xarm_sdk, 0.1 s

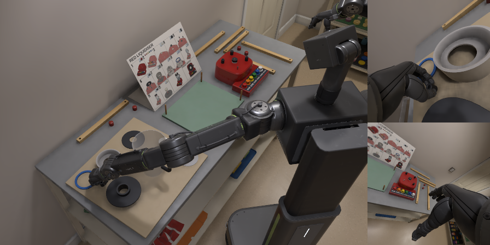R 449 -153 1286, 0 0 -100, 94 35 0, 81, tips 13 -10 103, 18 89 104, 3 90 105, -11 90 102, -24 88 86. L 115 815 874, 0 0 -100, -45 -89 0, 11, tips 13 -28 104, 20 -51 105, 6 -53 105, -8 -34 55, -18 -33 49. Base. Camera -658 556 2051, 67 -8 -74, -13 -99 -1
right.set_servo_cartesian([448.8, -153.0, 1285.9, -180.0, 0.0, 110.4])
right.set_gripper_position(850)
right.move_thumb(12.5, -10.4, 103.3)
right.move_index(17.7, 89.1, 104.2)
right.move_middle(3.3, 89.7, 105.3)
right.move_ring(-10.6, 90.0, 102.2)
right.move_little(-23.7, 87.9, 85.7)
left.set_servo_cartesian([115.3, 815.2, 874.0, 179.9, 0.0, -26.9])
left.set_gripper_position(121)
left.move_thumb(13.1, -27.5, 103.8)
left.move_index(19.8, -50.5, 104.9)
left.move_middle(5.6, -52.7, 104.9)
left.move_ring(-8.5, -33.9, 54.7)
left.move_little(-18.1, -33.1, 49.4)
base.move(0.0, 0.0, 0.0)

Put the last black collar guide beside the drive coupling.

right.set_servo_cartesian([448.7, -153.1, 1285.9, -179.9, 0.0, 110.4])
right.move_thumb(12.5, -10.3, 103.3)
right.move_index(17.8, 89.0, 104.3)
right.move_ring(-10.6, 89.9, 102.2)
left.set_servo_cartesian([116.0, 815.2, 882.8, 179.9, 0.0, -26.9])
left.set_gripper_position(0)
left.move_thumb(13.7, -39.0, 100.5)
left.move_index(18.7, -45.2, 103.5)
left.move_middle(4.5, -45.6, 102.4)
left.move_ring(-8.5, -33.8, 52.3)
left.move_little(-17.4, -33.1, 48.4)
base.move(0.0, 0.1, 0.0)
